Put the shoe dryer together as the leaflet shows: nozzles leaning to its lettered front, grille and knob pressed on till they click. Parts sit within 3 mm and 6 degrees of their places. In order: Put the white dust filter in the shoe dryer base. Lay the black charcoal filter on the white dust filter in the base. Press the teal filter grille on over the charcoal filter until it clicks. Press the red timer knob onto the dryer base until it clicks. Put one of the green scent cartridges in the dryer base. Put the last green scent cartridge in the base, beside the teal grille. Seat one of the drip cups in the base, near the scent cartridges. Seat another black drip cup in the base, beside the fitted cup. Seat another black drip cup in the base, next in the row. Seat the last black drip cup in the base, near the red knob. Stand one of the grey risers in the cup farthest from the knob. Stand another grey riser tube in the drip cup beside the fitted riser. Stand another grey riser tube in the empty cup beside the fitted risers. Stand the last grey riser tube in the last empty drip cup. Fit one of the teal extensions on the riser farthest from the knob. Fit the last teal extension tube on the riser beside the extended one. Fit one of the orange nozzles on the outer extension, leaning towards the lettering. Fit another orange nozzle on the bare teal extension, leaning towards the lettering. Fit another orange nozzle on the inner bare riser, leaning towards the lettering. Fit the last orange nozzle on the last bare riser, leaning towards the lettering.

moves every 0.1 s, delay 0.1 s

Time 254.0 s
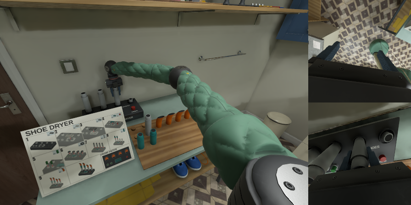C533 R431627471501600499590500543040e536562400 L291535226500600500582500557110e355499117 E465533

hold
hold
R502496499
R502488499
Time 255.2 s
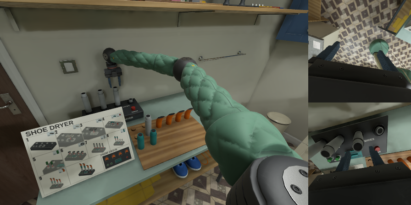C533 R435606468501600499590500543053e541552400 L291536226501600500582500557110e356499117 E465533

R543493460
R547497455
R546500454e553502494
R546503455e550501492
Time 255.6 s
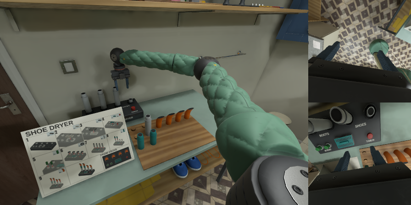C533 R451604450500600500590499543059e564551399 L291535226500600500582500557110e355499117 E465533

R546504455
R546505455
R546506455
R547509455
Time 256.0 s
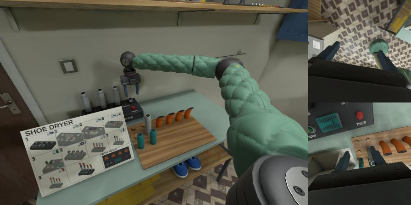C533 R473606428501600500590499543059e594552392 L291535226501600500582500557110e355499118 E465533

R544511458500500501500e543505483
R539515462e536506484
R532518468e529507486
R523521477e518509491
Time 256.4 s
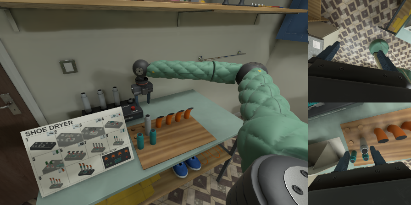C533 R488612412500600501590500543059e612555385 L290535226500600500582500557110e354499118 E465533

R516521486e510506494
R508518493e502506499
R504514497e498506501
R502506499
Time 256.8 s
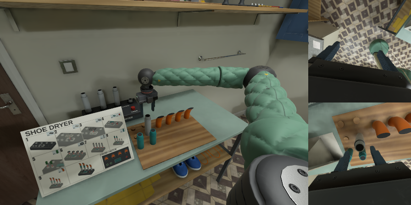C533 R492620408500600500590500543059e616557382 L290535226500600500582500557110e354499118 E465533

R502501499
hold
hold
R501506500
